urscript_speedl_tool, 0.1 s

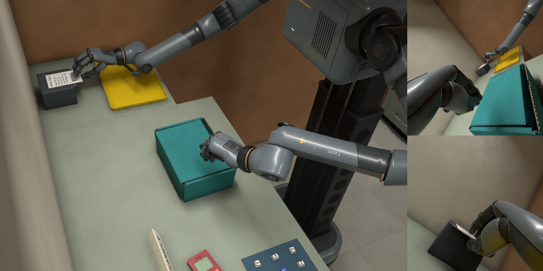R -387 896 1193, -75 57 -33, -53 -82 -23, 8, tips 17 33 123, 24 58 125, 6 57 125, -13 41 67. L 60 829 762, -40 87 30, 69 50 -53, 0, tips 16 -49 121, 24 -53 125, 6 -49 124, -14 -43 57. Base. Camera 979, 4 70 71, 100 -5 0

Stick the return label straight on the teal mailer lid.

speedl(in_tool([0.000, 0.000, 0.000, 0.00, 0.00, 0.00]), a=5) # right
rq_move(254) # right
set_thumb([0.000, 0.011, 0.000]) # right
set_index([-0.001, -0.014, 0.000]) # right
set_middle([0.000, -0.025, 0.000]) # right
set_ring([0.000, 0.000, 0.000]) # right
speedl(in_tool([0.000, 0.000, 0.000, 0.00, 0.00, 0.00]), a=5) # left
rq_move(255) # left
set_thumb([0.000, 0.000, 0.000]) # left
set_index([0.000, 0.000, 0.000]) # left
set_middle([0.000, 0.000, 0.000]) # left
set_ring([0.000, 0.000, 0.000]) # left
set_base([0.000, 0.000, 0.00])
